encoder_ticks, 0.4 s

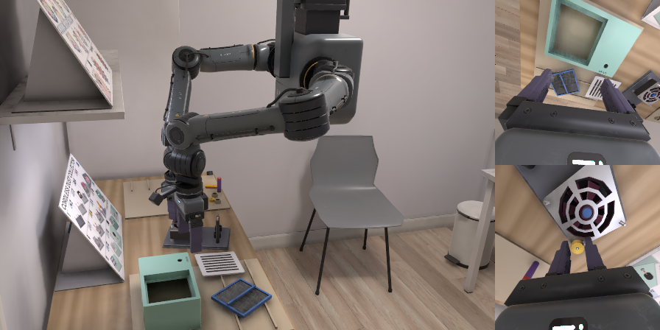R joints 91 3 -136 86 -45 4 -150, 451 -52 893, 0 0 -100, 58 82 0, 30. L joints 93 61 -107 103 -76 -2 -39, 455 370 1038, 0 0 -100, 17 -98 0, 94. Torso joints 631. Base. Camera 582 1425 1653, -24 -90 -36, -97 24 2
3088,2082,502,3030,1541,2092,338,30,3105,2746,835,3216,1185,2027,1602,94,631,0,0,2048

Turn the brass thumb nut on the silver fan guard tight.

3093,2074,493,3027,1545,2101,301,13,3105,2746,835,3216,1185,2028,1602,94,631,0,0,2048
